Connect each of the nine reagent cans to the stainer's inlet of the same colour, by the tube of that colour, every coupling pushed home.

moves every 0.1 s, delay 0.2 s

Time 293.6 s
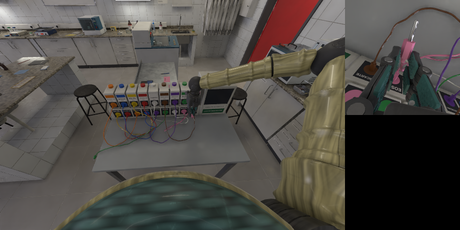C548 R532650392500600500403500476016e625537341

R500500500500502500500
R500500500500511500500
R499499500500522500500
R499499500500530500500e497495500
R500499500501535500500
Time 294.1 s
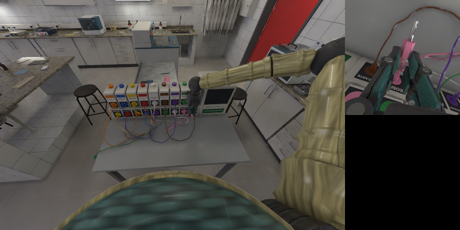C548 R532651392500600500401500488016e625536340

R500500500501540500500e496493500
R499499500500544500500
R499500499500545500500e494493501
R500500499500545500500
R500499500500546500500e494491500
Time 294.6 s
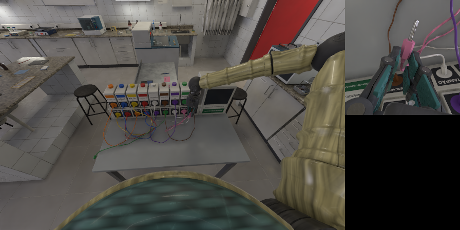C548 R532651392500600500418500558016e622532341

R500499500500546500500
R499500500500545500500e493490500
R499500500500545500500
R499499500500542500500e492490500
R500499500500538500500
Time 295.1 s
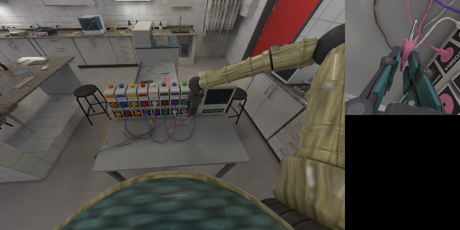C548 R532651392500600500500500600016e618526341

R500500499500533500500
R500499500500528500500e495493500
R504499501500523500500
R508499502500519500500
R510499502500517500500
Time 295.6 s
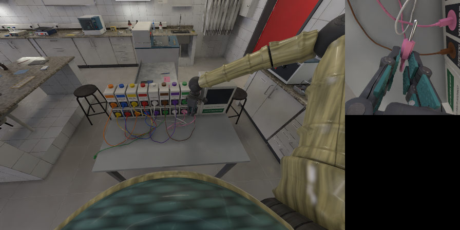C548 R533650392500600500556500583016e615522340

R510499502500517500500e504497496
R510498503500517500500e504498496
R510499503500517500500e503497496
R510500504500517500500e502497497
R509500505500518500500e501497498
